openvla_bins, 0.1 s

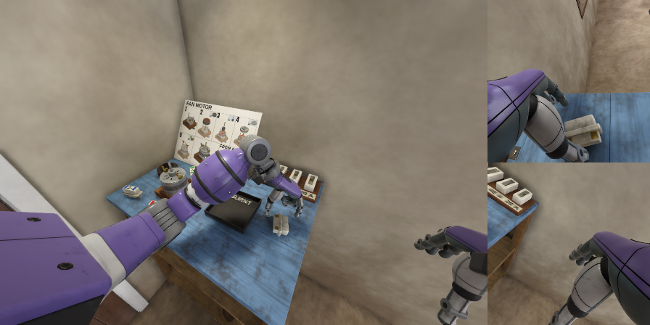R 312 186 265, 0 82 57, 52 -48 71, 96, tips 15 -12 123, 21 106 124, 4 106 125, -13 107 122. L 118 152 489, -7 90 44, -100 -5 -6, 48, tips 15 -3 125, 15 -90 125, 6 -44 74, -10 -41 66. Base. Head 31 35. Camera 1287, 0 -82 -57

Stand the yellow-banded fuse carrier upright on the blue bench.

128 128 128 128 128 128 255 128 128 128 128 128 128 128 128 128 128 128 128 129 129 128 136 118 122 128 128 128 128 128 128 128 128 128 128 128 128 128 128 128 128 128 128
